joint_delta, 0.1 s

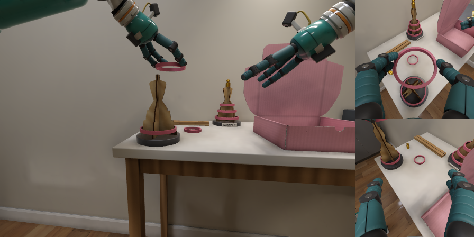R joints 82 76 -31 109 -85 54 -95, 599 -138 182, 47 67 -57, 82 -58 0, 126, tips 0 -75 146, 12 74 147, -12 74 146. L joints 97 67 -37 108 -108 64 -70, 638 101 237, 65 -50 -56, -65 -75 -9, 81, tips 0 52 146, 12 -40 147, -12 -51 146. Torso joints 350. Base. Head 8 8. Camera 182 13 131, 98 14 -14, 14 -99 0

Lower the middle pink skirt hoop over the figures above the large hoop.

Rt500501500i500500500m500500500 L453552528537526474487485t500494500i500500500m500511500 B500500500 E500500
